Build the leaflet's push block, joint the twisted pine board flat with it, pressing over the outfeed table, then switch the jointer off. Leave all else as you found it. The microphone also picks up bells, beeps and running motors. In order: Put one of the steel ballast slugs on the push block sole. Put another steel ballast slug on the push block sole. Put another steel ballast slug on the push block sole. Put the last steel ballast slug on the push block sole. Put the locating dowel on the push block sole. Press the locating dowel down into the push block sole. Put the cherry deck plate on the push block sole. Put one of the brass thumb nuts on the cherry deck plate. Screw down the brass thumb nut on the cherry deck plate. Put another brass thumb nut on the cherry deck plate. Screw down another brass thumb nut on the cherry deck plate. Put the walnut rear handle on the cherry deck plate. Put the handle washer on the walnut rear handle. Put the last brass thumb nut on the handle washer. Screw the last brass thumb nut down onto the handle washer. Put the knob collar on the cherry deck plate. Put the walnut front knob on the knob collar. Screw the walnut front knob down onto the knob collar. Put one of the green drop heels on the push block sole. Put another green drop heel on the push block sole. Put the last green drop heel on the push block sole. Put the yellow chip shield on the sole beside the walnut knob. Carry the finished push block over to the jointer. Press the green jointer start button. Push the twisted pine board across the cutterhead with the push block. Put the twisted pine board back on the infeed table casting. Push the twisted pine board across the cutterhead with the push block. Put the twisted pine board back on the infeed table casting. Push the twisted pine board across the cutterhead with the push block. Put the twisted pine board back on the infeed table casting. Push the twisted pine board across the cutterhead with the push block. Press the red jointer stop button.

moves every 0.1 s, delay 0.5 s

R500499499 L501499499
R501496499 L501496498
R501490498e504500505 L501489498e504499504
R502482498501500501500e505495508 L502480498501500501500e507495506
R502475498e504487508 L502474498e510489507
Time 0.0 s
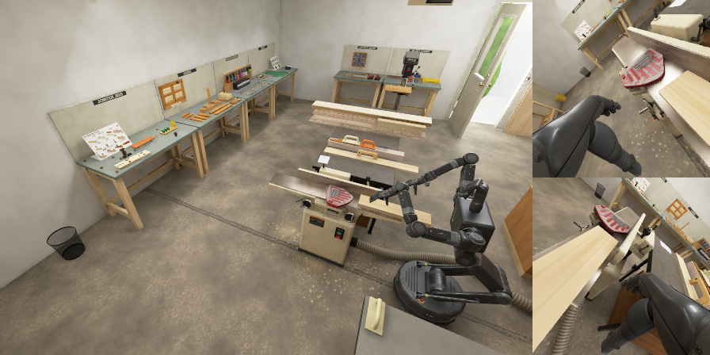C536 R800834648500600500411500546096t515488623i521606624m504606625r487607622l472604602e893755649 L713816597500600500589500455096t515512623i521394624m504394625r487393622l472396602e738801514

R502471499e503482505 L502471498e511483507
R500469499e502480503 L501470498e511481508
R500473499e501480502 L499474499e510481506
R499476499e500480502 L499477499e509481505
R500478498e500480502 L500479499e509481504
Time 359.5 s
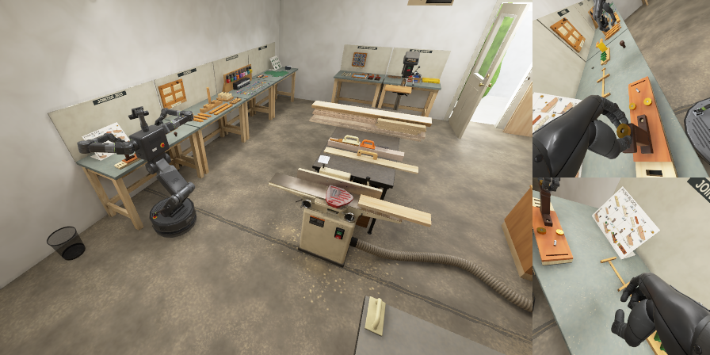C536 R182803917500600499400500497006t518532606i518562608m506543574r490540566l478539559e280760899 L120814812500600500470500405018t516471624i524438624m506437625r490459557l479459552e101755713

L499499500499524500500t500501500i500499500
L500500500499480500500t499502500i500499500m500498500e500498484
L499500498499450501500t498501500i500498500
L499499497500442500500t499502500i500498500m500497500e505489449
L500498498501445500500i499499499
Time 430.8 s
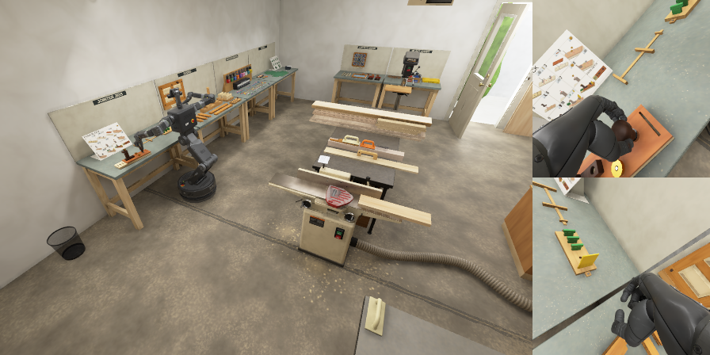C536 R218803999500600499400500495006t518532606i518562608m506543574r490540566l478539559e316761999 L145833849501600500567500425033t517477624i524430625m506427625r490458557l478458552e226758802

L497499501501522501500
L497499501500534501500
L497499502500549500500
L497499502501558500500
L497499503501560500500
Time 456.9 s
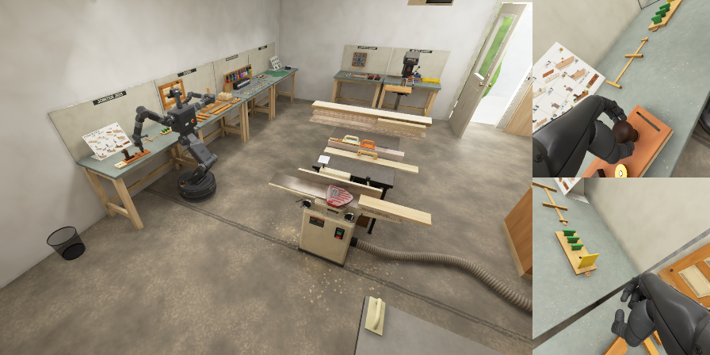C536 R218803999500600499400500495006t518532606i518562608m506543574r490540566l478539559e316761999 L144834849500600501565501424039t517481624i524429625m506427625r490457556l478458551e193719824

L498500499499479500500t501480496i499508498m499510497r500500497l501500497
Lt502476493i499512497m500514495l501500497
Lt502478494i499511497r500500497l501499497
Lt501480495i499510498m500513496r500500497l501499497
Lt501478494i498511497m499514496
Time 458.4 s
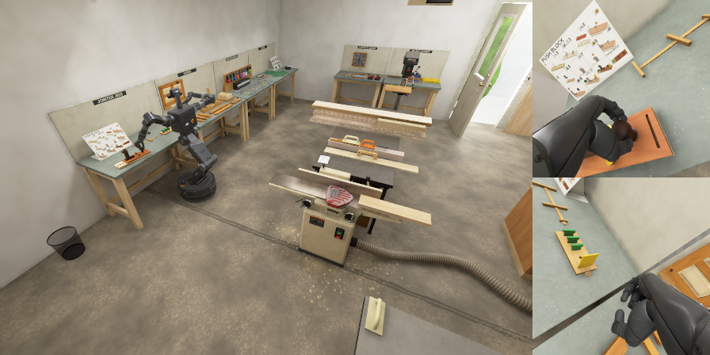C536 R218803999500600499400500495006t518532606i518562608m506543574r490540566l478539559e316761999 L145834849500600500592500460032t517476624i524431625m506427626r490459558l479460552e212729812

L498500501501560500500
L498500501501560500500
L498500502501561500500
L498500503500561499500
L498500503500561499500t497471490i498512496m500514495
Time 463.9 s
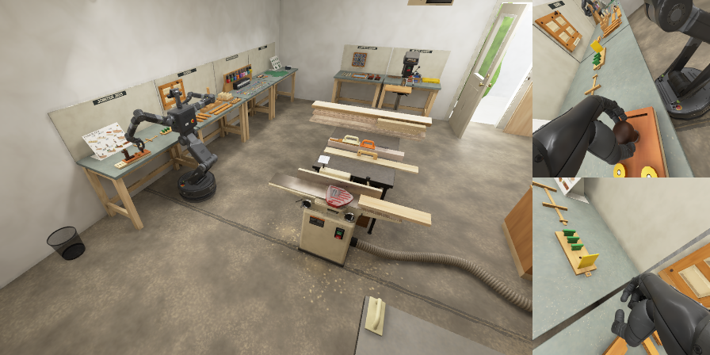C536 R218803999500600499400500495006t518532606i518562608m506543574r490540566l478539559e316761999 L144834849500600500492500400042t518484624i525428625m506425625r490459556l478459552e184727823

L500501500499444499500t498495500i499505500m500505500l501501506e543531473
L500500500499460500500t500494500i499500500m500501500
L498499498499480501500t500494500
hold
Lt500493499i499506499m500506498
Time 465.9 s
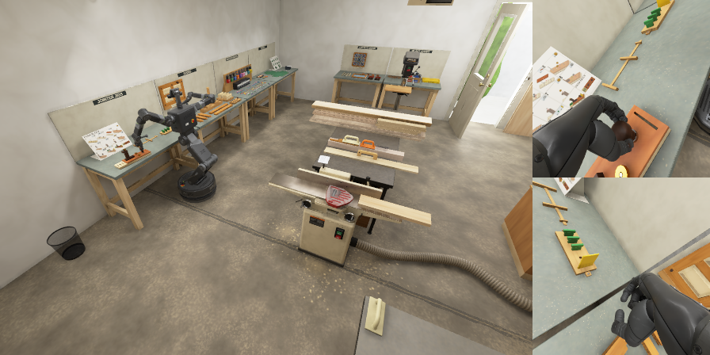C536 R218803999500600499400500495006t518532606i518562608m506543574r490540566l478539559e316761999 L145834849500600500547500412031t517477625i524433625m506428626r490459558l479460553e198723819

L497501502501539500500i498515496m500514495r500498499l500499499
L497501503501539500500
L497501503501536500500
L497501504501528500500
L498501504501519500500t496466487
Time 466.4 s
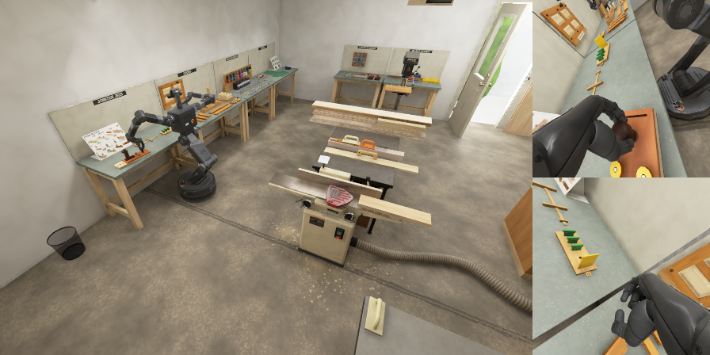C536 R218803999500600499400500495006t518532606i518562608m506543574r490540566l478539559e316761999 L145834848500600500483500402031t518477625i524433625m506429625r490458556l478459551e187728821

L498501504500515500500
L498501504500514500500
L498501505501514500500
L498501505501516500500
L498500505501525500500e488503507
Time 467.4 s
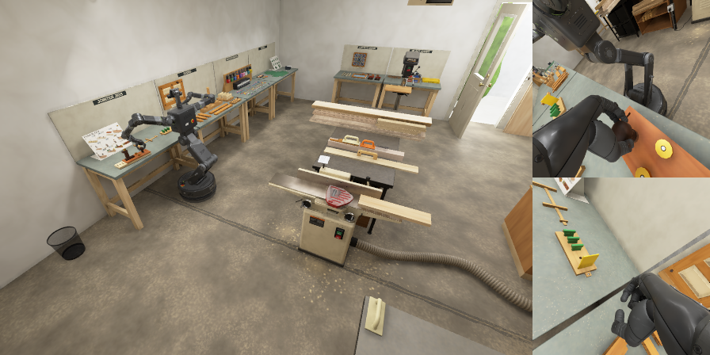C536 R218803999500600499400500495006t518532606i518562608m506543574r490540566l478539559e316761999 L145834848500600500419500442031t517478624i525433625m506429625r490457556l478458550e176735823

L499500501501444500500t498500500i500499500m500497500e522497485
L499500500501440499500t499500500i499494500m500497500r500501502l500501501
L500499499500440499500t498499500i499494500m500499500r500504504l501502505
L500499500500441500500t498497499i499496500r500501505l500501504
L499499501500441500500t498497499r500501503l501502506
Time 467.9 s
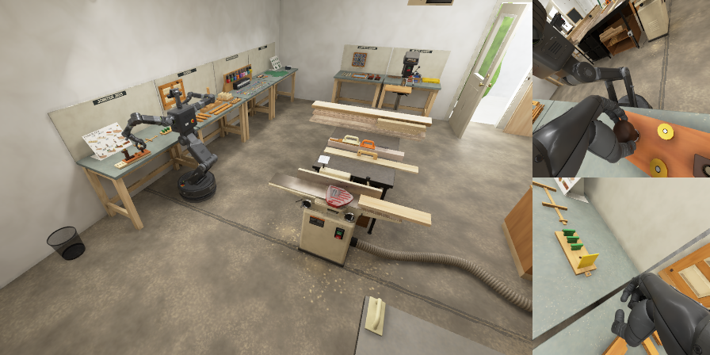C536 R218803999500600499400500495006t518532606i518562608m506543574r490540566l478539559e316761999 L145834849500600499405500469038t519482625i525431626m506428625r490457556l478458550e172736826

L499500501500442500500i499501500r500499504
L499500500500441500500t500497500l501501504
L499499500500441500500r500499503
L498499500500440500500r500500502
L498500500499441500500t501500500i500504500m500504500r500501503l500500501
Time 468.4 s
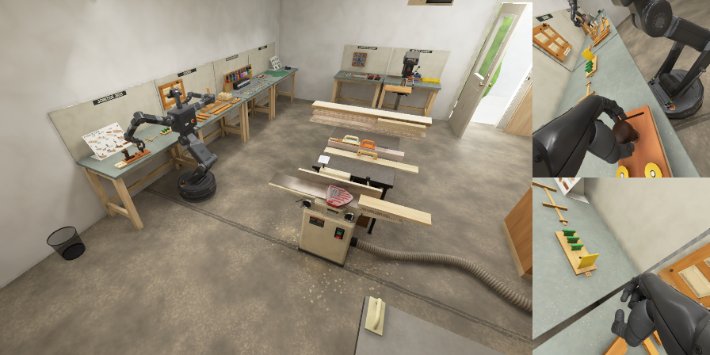C536 R218803999500600499400500495006t518532606i518562608m506543574r490540566l478539559e316761999 L145834849500600500478500402042t515482624i524425626m506425625r490459560l478460554e184731820

L499500500499442500500t500501500i500505500m500505500
L500500500499449500500i500505500m500505500
L500500499499468500500t500493499i500503499m500503499
L499500498499488500500t501480496i499509497m500510496r500500497l501499498
Lt503470491i498514496m499516494l501500497
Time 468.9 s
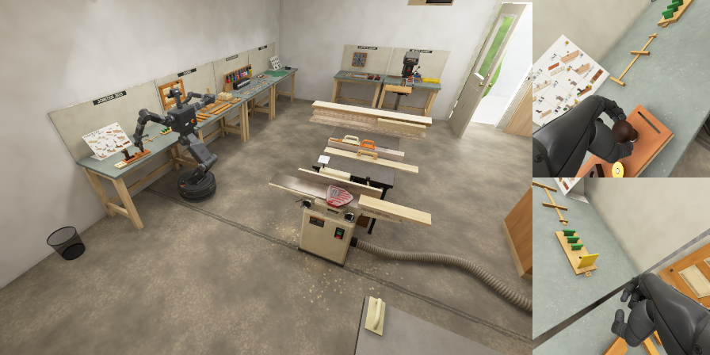C536 R218803999500600499400500495006t518532606i518562608m506543574r490540566l478539559e316761999 L144834849500600501573501432040t515481624i523426625m506426625r490458564l479461559e201723818

Lt503471491i498516496m499518494r500500497l501500497
Lt503471491i498516496m499519494r500500497l501500497
L498500498499510500500r500500497
L498500498499524500500t502472490r500500497l500500498
L498500498499535501500r500500497l500500498
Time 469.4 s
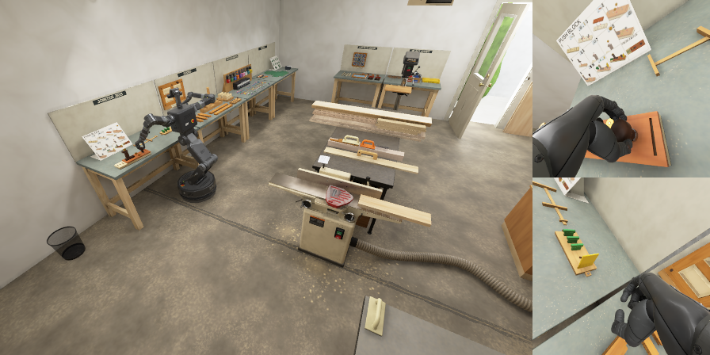C536 R218803999500600499400500495006t518532606i518562608m506543574r490540566l478539559e316761999 L145834850500600501599500484034t515476624i524430625m507426626r490459565l479461559e214733810

L498500498499539501500
L498500498499539501500r500499497l500499498
L498500499499540500500
L498500499500540500500e473498509
L498500500500540500500t498470490m500516494r499499499l500499499
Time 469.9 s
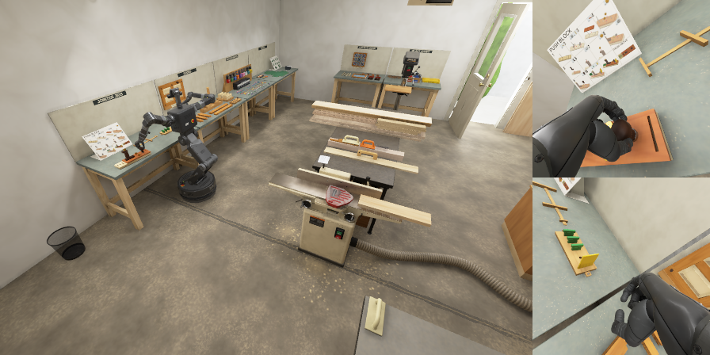C536 R218803999500600499400500495006t518532606i518562608m506543574r490540566l478539559e316761999 L145834850500600501594500466032t517476624i524430625m506427626r490460560l479461555e212730812

L499500500500533500500
L499500500500524500500t494470489l500499499
L499500501500494500500r500499499
hold
Lt494470489i498511497m500514495r500499499
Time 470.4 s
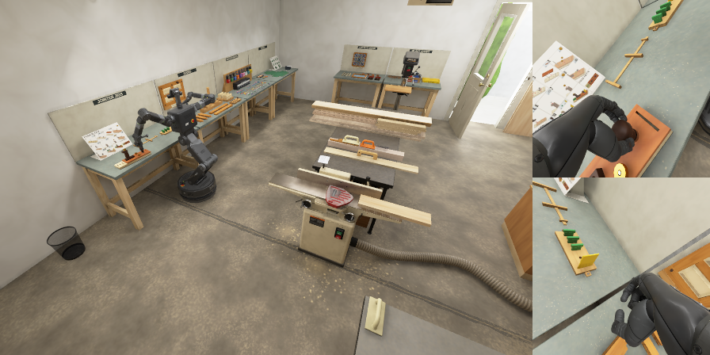C536 R218803999500600499400500495006t518532606i518562608m506543574r490540566l478539559e316761999 L145834849500600501553500415031t520476624i524431625m505429626r490459557l479460552e198723820

L496500499
hold
L498500500500500500500
hold
hold
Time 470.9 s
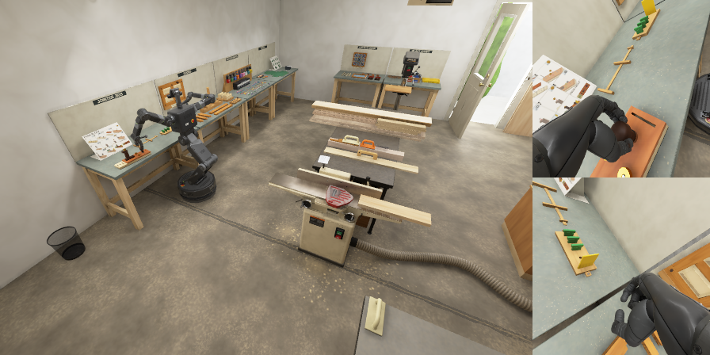C536 R218803999500600499400500495006t518532606i518562608m506543574r490540566l478539559e316761999 L146834850500600501543500410031t517476624i524434625m506428625r490457556l478458551e195723820

hold
Lt497477493i499508498m500512497
Lt499492498i500503499m500504499
Lt500501500i500499500m500499500
Lt500501500
Lt500501500i500498500m500498500
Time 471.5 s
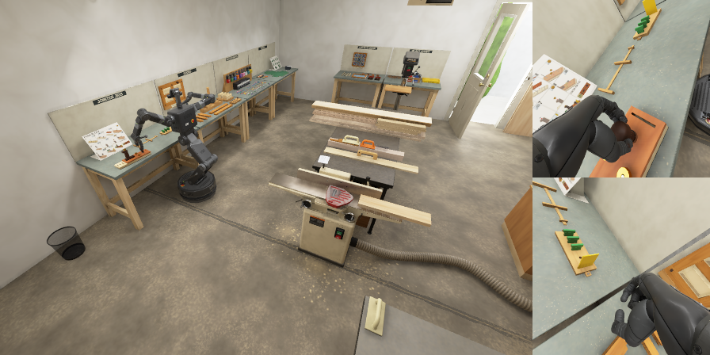C536 R218803999500600499400500495006t518532606i518562608m506543574r490540566l478539559e316761999 L146834850501600501544501410031t516476624i523433625m506428625r490457556l478458551e196723820

Lt499501500i500497500m500498500
Lt499505500i500493500m500494500r500501501l500501501
Lt498507500i500491500r500501502l500500503
Lt498505500m500497500r500502506l500501503
Lt499502500r500501504l501502506
Lm500501500r500503504
L498500500t500499500r500502503l500500503
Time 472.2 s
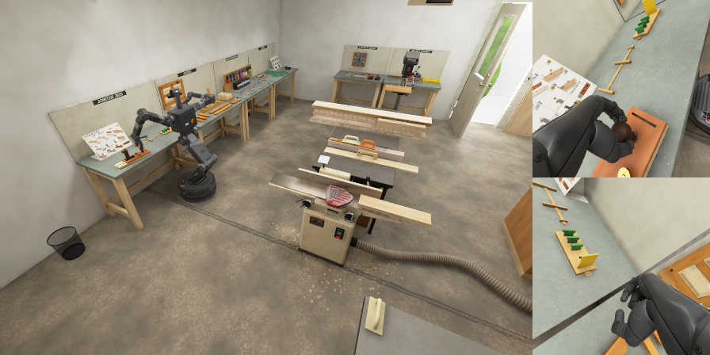C536 R218803999500600499400500495006t518532606i518562608m506543574r490540566l478539559e316761999 L145834850500600501544501410037t517480624i524431625m506426625r490457556l478458551e196723820

L497499500r500501503l500500502
hold
hold
L499497500r500499501l501500501
L499493500r500499501
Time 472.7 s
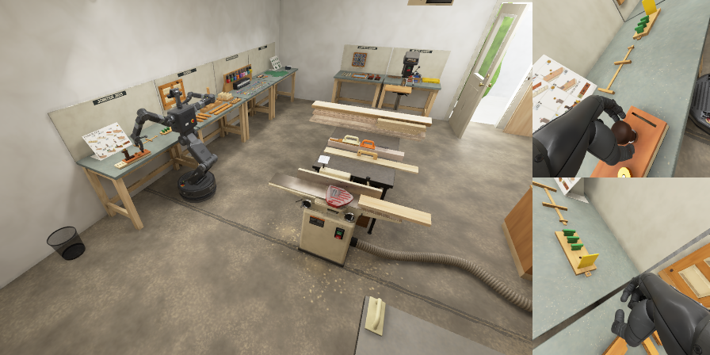C536 R218803999500600499400500495006t518532606i518562608m506543574r490540566l478539559e316761999 L145834850500600501544501410049t515486624i524422625m506421625r490460561l478461557e195723820

L499486500r500499501
L499480500r500499501
L499478500
L499480502
L494484506500499500500
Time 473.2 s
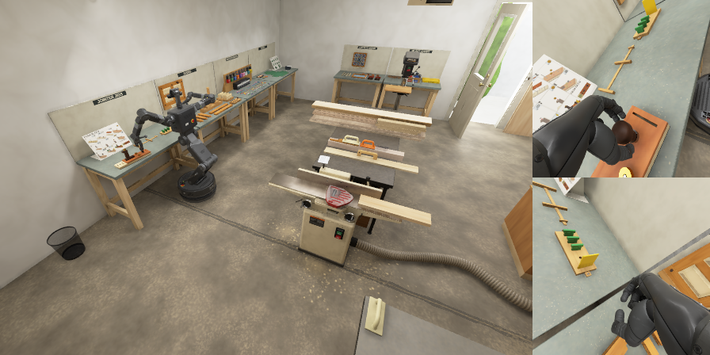C536 R218803999500600499400500495006t518532606i518562608m506543574r490540566l478539559e316761999 L145834849500600501543501410048t515485624i524422625m506422625r490461564l478461559e195723820

L489485511500498500500
L481482518499496500500
L475477524499495500500
L472474528500494500500
L472473529500494500500e493487519
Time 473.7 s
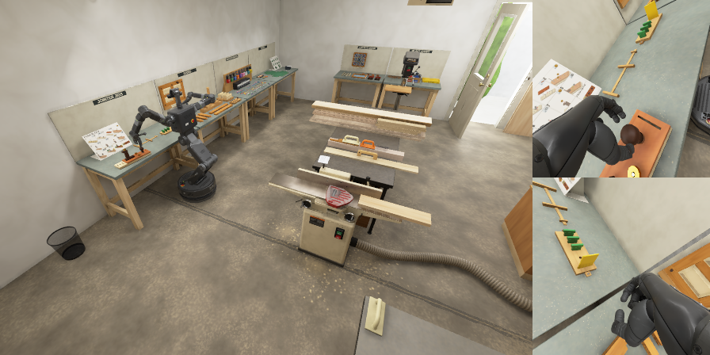C536 R218803999500600499400500495006t518532606i518562608m506543574r490540566l478539559e316761999 L145825849500600501544501410048t515485624i524422625m506422625r490460566l479461560e199717824

L472473529500494500500e495490515
L473474527500494500500e496492511
L478478522500495501500e497495507
L483484516500497501500e498498504
L490492508e499500501
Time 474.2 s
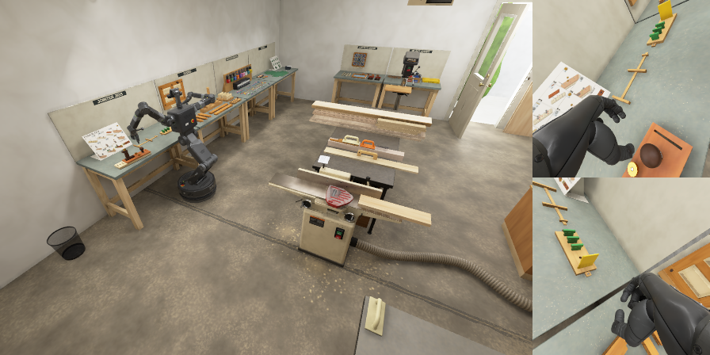C536 R218803999500600499400500495006t518532606i518562608m506543574r490540566l478539559e316761999 L136815859500600500550500413048t515485624i524422625m506422625r490460566l479461560e196710832

L496497503500499500500e500501499
L499500500e500500499
Le500500499
hold
B500501500
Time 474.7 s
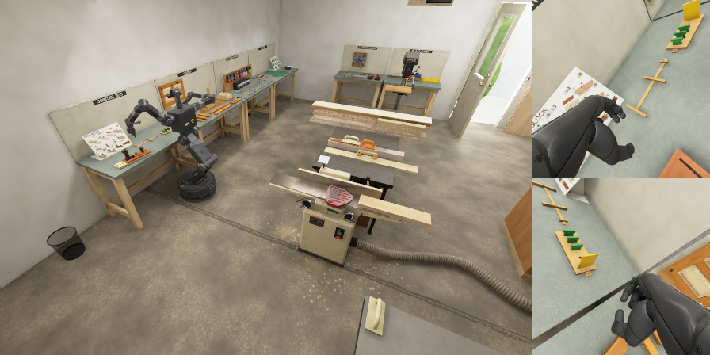C536 R218803999500600499400500495006t518532606i518562608m506543574r490540566l478539559e316761999 L125804871500600499557499418048t515485624i524422625m506422625r490460566l479461560e194706838

B499506500
B498513500
B498520500
B498527499
B497534499
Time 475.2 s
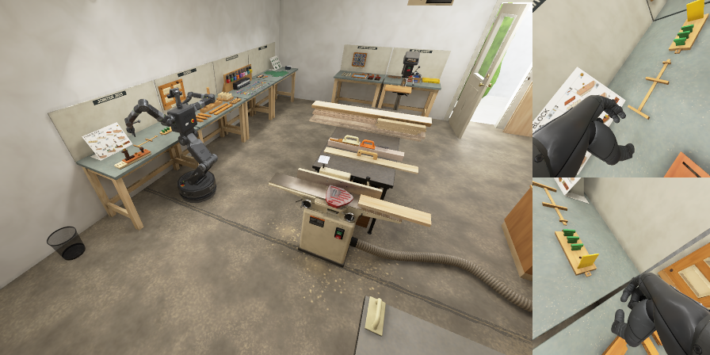C536 R218803999500600499400500495006t518532606i518562608m506543574r490540566l478539559e316761999 L124803872500600499558500418048t515485624i524422625m506422625r490460566l479461560e193706838

B496540499
B495544500
B494549499
B494553499
B494559499
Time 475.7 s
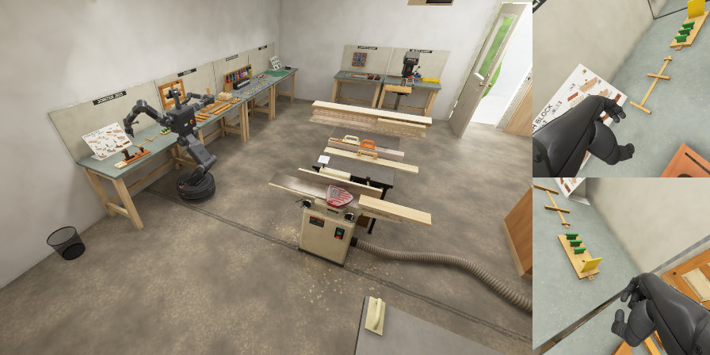C536 R216803999500600499400500495006t518532606i518562608m506543574r490540566l478539559e313761999 L121803865500600499558500418048t515485624i524422625m506422625r490460566l479461560e190707830

B494562499
B493564499
B493567499
B493568499
B493569498
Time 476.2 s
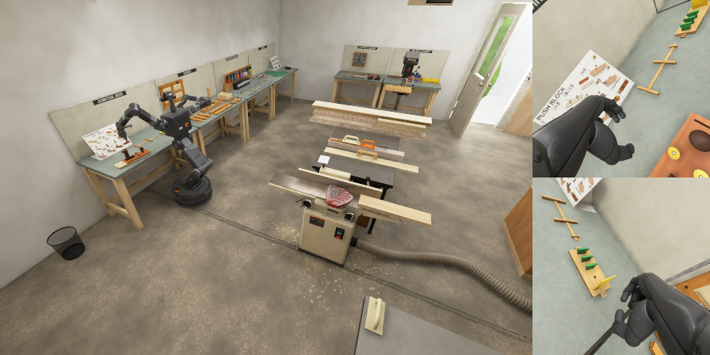C536 R208803999500600499400500496006t518532606i518562608m506543574r490540566l478539559e305761999 L112802842500600499557499418048t515485624i524422625m506422625r490460566l479461560e182707807

B492569498
B492568499
B493568499
B494564499
B493563499
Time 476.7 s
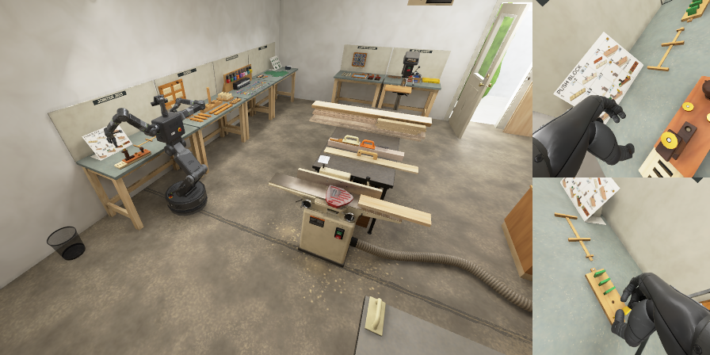C536 R197803999500600499400500496006t518532606i518562608m506543574r490540566l478539559e294761985 L101803812500600499557500418048t515485624i524422625m506422625r490460566l479461560e169706774

B493559499
B494555499
B495550499
B495545499
B496540499
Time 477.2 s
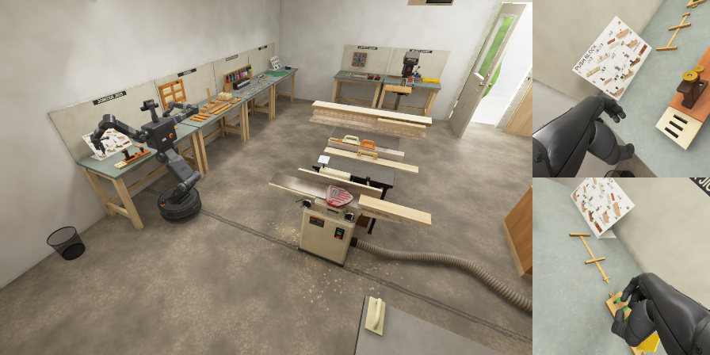C536 R184803967500600499400500496006t518532606i518562608m506543574r490540566l478539559e282761950 L087803775500600499557500418048t515485624i524422625m506422625r490460566l479461560e156706740

B497534500
B497528500
L500499503500500500500 B497522500
B498514499
B499507500
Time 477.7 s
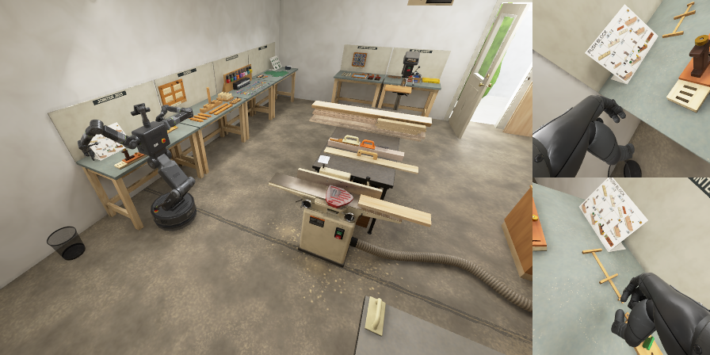C536 R174803940500600500400500497006t518532606i518562608m506543574r490540566l478539559e272761923 L077803748500600500556500417048t515485624i524422625m506422625r490460566l479461560e146706713

hold
hold
hold
hold
hold
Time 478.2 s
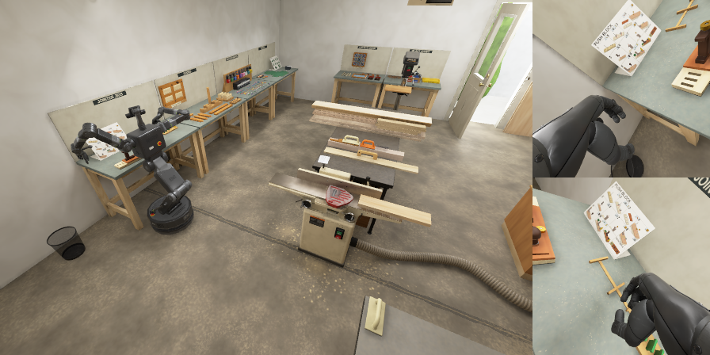C536 R169803927500600500400500497006t518532606i518562608m506543574r490540566l478539559e267761910 L072803735500600500556500417048t515485624i524422625m506422625r490460566l479461560e141707700

hold
Rt500497505i498504506
Rt500485514i497517515
Rt501469517i497533516
Rt499463511i499536508
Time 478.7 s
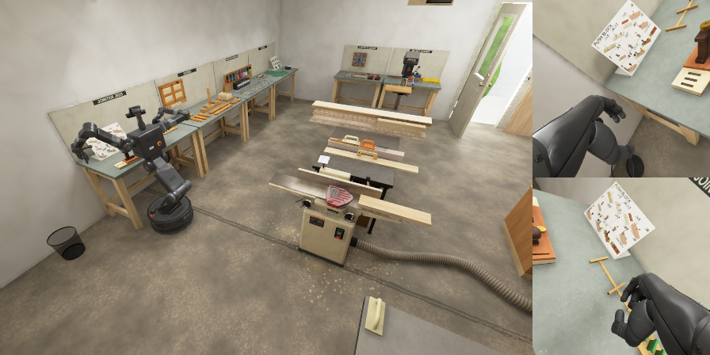C536 R170803927500600499400500497006t518532606i518562608m506543574r490540566l478539559e267761909 L072803735500600499556500417048t515485624i524422625m506422625r490460566l479461560e141707699

Rt498472504
Ri500511498
Rt498494499
Ri500501500
hold
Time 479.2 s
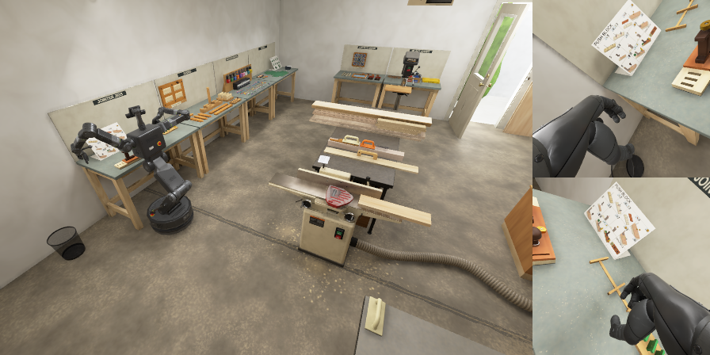C536 R169803927500600499400500497021t518523616i515574620m506543574r490540566l478539559e267761909 L072803735500600500556500417048t515485624i524422625m506422625r490460566l479461560e141707699

hold
hold
hold
hold
hold
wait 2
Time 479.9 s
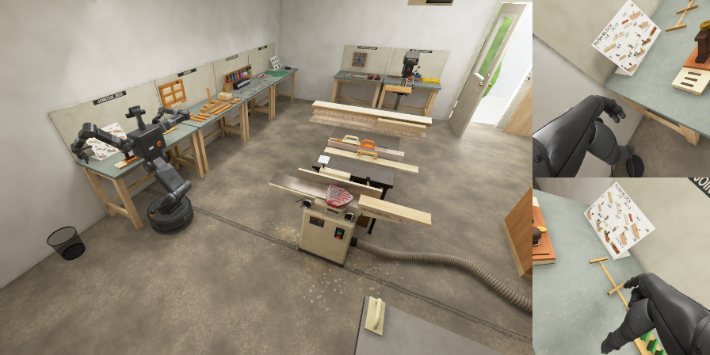C536 R169803927500600499400500497072t515488623i515605624m506543574r490540566l478539559e267761909 L072803735500600500556500417048t515485624i524422625m506422625r490460566l479461560e141707699

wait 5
R496504509500502500500t500504501i500491502
R494509519500504500500t500509502i500485502
R491515531500507500500t500513501i500484501
R488518539500509500500t500513501i500489500
R486520544500510500500t500510500i500496500
R486521546501510499500t499500500i500498500
R487521546501510500500t500504500i500493500m500500498r500500498l501500499
R487521545501510500500i500498500m499500500r499500500l501500500
R487521546501510500500t500503500m500500501r500500501
R487521546501511500500t500502500m500500501r500500501l500500501
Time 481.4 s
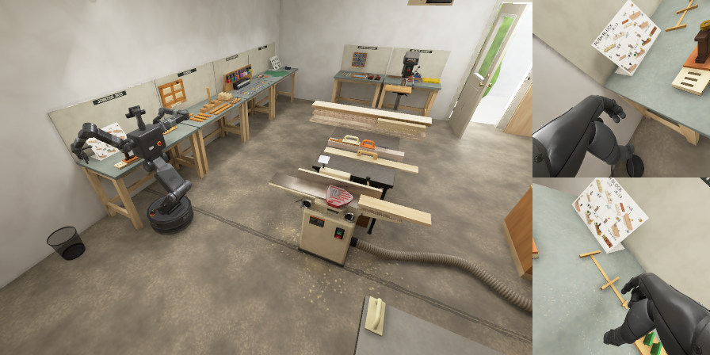C536 R167808938500600499400500506050t515501625i515588625m506543574r490540566l478539559e263763912 L072803735500600500556500417048t515485624i524422625m506422625r490460566l479461560e141707699

R487521546501511500500t500501500i500498500
R487521546501510500500t500505500i500493500m500500497r500500497l500501498
R486521546501510500500t500502500i500501500m500501500r499500500l500501500
R487519544501510500500m500500501r500500501l500500501
R489515535501508500500l500499501
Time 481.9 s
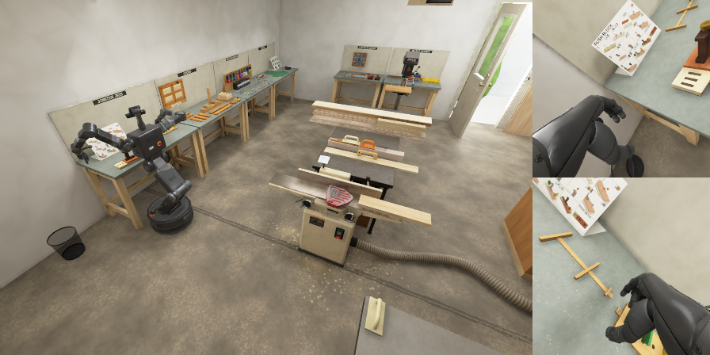C536 R161818959500600499402500521042t515506625i515583626m506543573r490540565l479539559e251769919 L072803735500600500556500417048t515485624i524422625m506422625r490460566l479461560e141707699

R492511525501506500500
R496505513
hold
R500498500
hold
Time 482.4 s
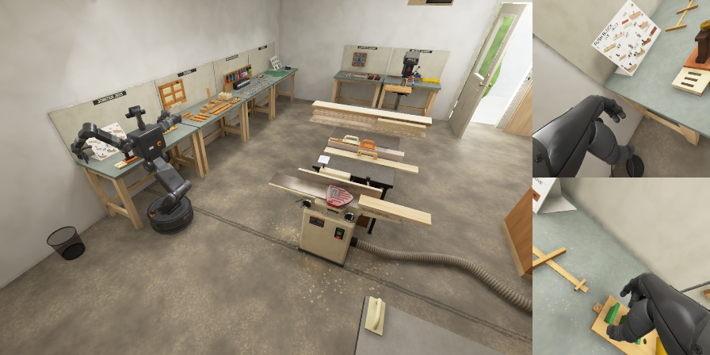C536 R155830984500600499408500539039t515509625i515583626m506544574r490540566l479540559e234778924 L072803735500600500556500417048t515485624i524422625m506422625r490460566l479461560e141707699

hold
hold
hold
R500498500
hold
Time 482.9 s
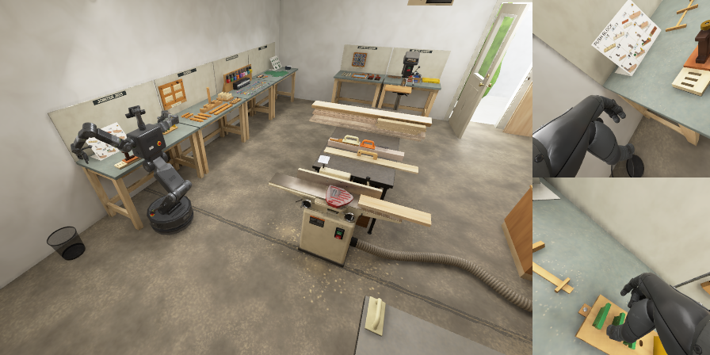C536 R153833991500600500410500544040t515509625i515585626m506543575r490540566l478539560e227781925 L071803735500600500556500417048t515485624i524422625m506422625r490460566l479461560e141707699

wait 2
R501503496500502500500
R502509493500504500500
R503515491500505500500
R502517491500505500500
R502517494
R500515498
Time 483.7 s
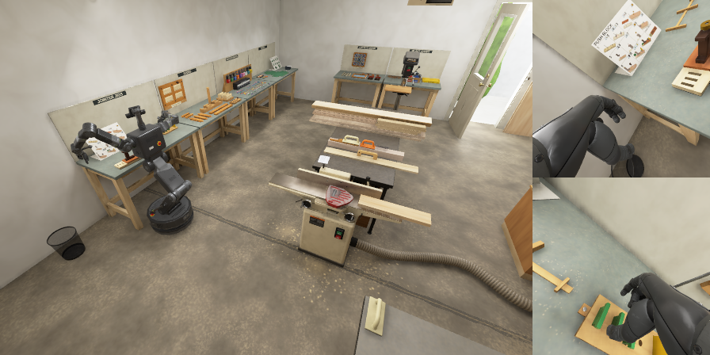C536 R153833991500600500410500544040t515509625i515585626m506543575r490540566l478539560e227781925 L072803735500600500556500417048t515485624i524422625m506422625r490460566l479461560e141707699

R499512500
R499508499
hold
hold
hold
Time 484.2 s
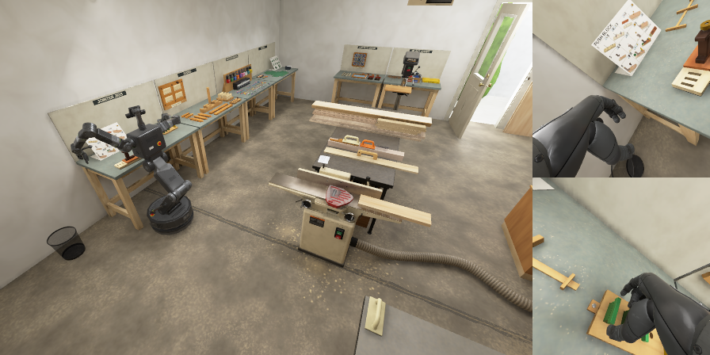C536 R154841988500600500414500551040t515509625i515585626m506543575r490540566l478539560e231781924 L072803735500600500556500417048t515485624i524422625m506422625r490460566l479461560e141707699

Rt500504500i500496500
hold
Ri500496500
Rt500503500i500495500
Ri500495500
Rt500498500i500500499
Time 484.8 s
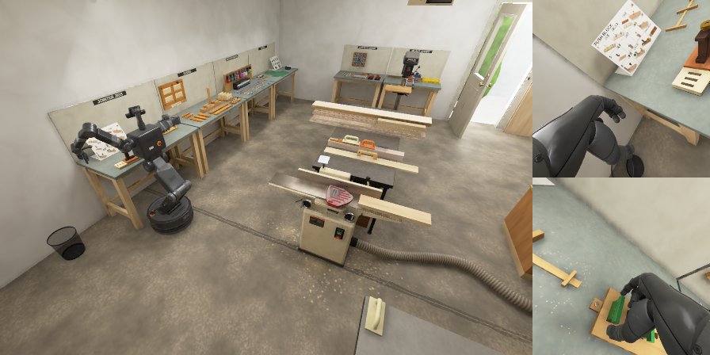C536 R154844988500600500414500550040t515509625i515585626m506543575r490540566l478539560e231783924 L072803735500600500556500417048t515485624i524422625m506422625r490460566l479461560e141707699

Rt500503499i500497499m500500499r500500499
Rt501506499i501495499m500500497r500500497l501501498
hold
Rt500506500i500493500m500500497r500500497l501500497
Rm500500497r500500497l500500498
Ri500493500m500500497r500500497l500500498
